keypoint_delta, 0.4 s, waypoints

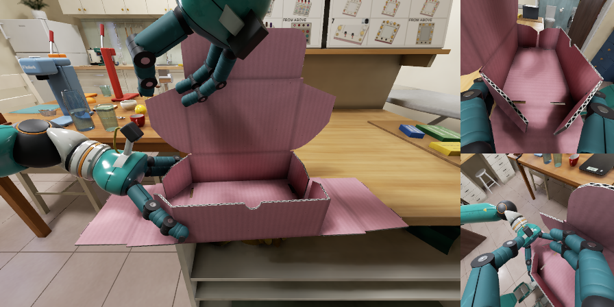R -80 39 240, -67 67 31, 59 24 77, 40, tips 0 -29 146, 12 28 147, -12 28 147. L -68 211 230, 91 41 0, 2 -6 -100, 126, tips 0 83 141, 12 -73 146, -12 -73 147. Base. Head 0 30. Camera 1065, 0 50 87, 100 0 0

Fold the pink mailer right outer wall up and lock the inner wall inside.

R504500508497499490500502499t500500500i500500500m500500500 L500501500500500504500500495t500478508i500516505m500518505 B500500500
